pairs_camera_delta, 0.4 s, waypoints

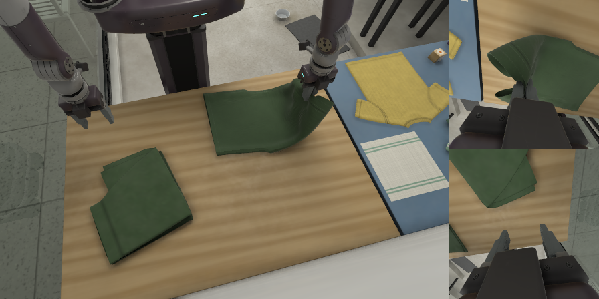R -381 -87 780, 0 45 89, -97 21 -11, 65. L 272 -177 848, 1 45 89, -97 22 -10, 8. Base. Camera 841, -1 -45 -89

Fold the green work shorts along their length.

R: position x=+0 y=+0 z=+0 | L: position x=-41 y=-2 z=-28 rotation rx=+0.9 ry=+2.8 rz=-1.0 grip=-4 | base forward=+0 left=+0 turn_left=+0.0
